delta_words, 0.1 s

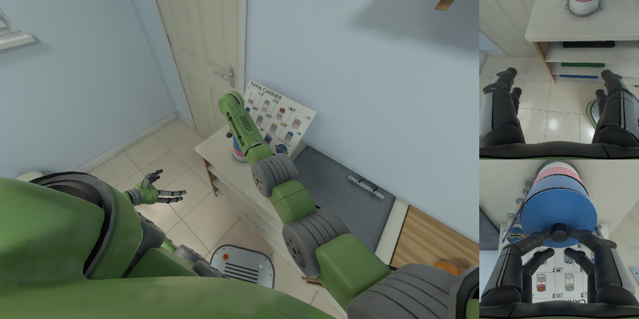R 34 595 570, 26 91 33, -77 -1 64, 24, tips 18 -20 147, 18 21 147, -18 16 146, -18 -16 146. L -302 634 298, 39 68 62, 77 12 -62, 126, tips 18 74 147, 18 -74 147, -18 -74 147, -18 74 147. Base. Camera 768, 0 83 56, 100 0 0

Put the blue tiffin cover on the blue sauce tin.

R left 1 down 2 near 1 tipright 1 close 16t500508497i500489497m500493498r500507498 L right 0 tipaway 0 B500500500
